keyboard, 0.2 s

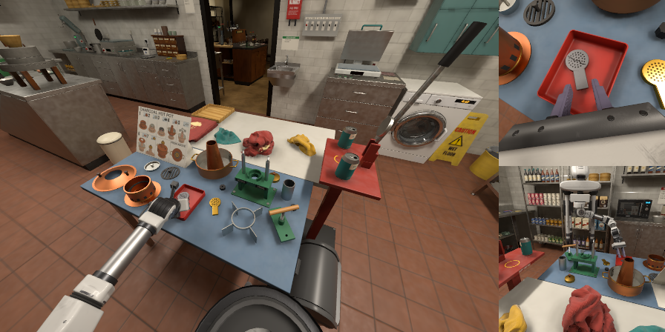R -313 629 456, -14 76 64, 98 1 20, 36. Base. Head 7 41. Camera 675, 0 66 76, 100 0 0

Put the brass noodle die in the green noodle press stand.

> d28 r32 s11 k2 z14
